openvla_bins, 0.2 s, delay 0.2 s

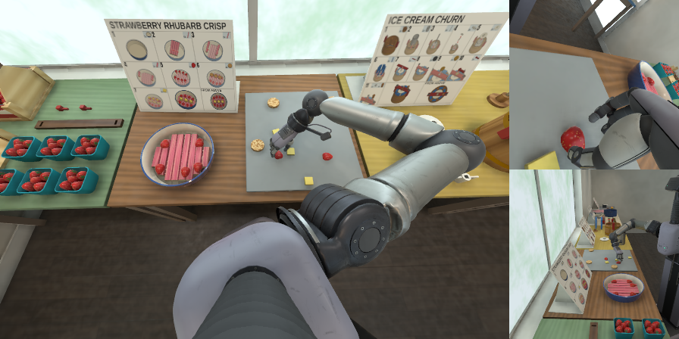R 90 -62 609, 0 39 92, -87 45 -19, 24, tips 13 14 104, 13 64 105, 5 36 62, -8 34 55. Base. Head -26 67. Camera 581, 0 -39 -92

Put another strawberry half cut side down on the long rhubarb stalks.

128 130 132 128 128 128 85 128 128 128 128 128 128 128 128 128 128 128 128 128 128 128 128 128
